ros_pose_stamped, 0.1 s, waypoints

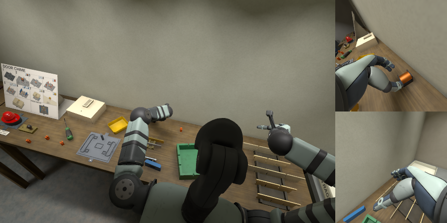R 475 -269 404, 68 26 -68, 35 -93 -1, 81, tips 13 -10 103, 18 89 104, 3 90 105, -11 90 102. L 658 326 73, 47 -4 -88, -8 -100 1, 41, tips 13 -12 104, 20 -66 105, 5 -67 105, -8 -34 56. Base. Camera -99 58 972, 67 15 -72, 26 -96 5
right_pose: {position: {x: 0.4754, y: -0.2685, z: 0.4043}, orientation: {x: -0.901, y: -0.164, z: -0.394, w: 0.075}}
right_gripper: {position: 0.0806}
right_thumb: {thumb_x: 0.0125, thumb_y: -0.0104, thumb_z: 0.1033}
right_index: {index_x: 0.0178, index_y: 0.0890, index_z: 0.1043}
right_middle: {middle_x: 0.0033, middle_y: 0.0896, middle_z: 0.1053}
right_ring: {ring_x: -0.0106, ring_y: 0.0899, ring_z: 0.1022}
left_pose: {position: {x: 0.6578, y: 0.3262, z: 0.0732}, orientation: {x: 0.969, y: -0.039, z: 0.243, w: 0.013}}
left_gripper: {position: 0.0413}
left_thumb: {thumb_x: 0.0128, thumb_y: -0.0125, thumb_z: 0.1041}
left_index: {index_x: 0.0197, index_y: -0.0662, index_z: 0.1050}
left_middle: {middle_x: 0.0052, middle_y: -0.0665, middle_z: 0.1050}
left_ring: {ring_x: -0.0085, ring_y: -0.0337, ring_z: 0.0560}
base: {forward: 0.0000, left: 0.0000, turn_left: 0.000}

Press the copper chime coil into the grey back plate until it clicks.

right_pose: {position: {x: 0.4750, y: -0.2686, z: 0.4047}, orientation: {x: -0.901, y: -0.164, z: -0.394, w: 0.075}}
left_pose: {position: {x: 0.6577, y: 0.3248, z: 0.0716}, orientation: {x: 0.969, y: -0.045, z: 0.245, w: 0.013}}
left_gripper: {position: 0.0416}
left_thumb: {thumb_x: 0.0128, thumb_y: -0.0121, thumb_z: 0.1044}
left_index: {index_x: 0.0197, index_y: -0.0657, index_z: 0.1054}
left_middle: {middle_x: 0.0051, middle_y: -0.0665, middle_z: 0.1048}
left_ring: {ring_x: -0.0083, ring_y: -0.0337, ring_z: 0.0555}
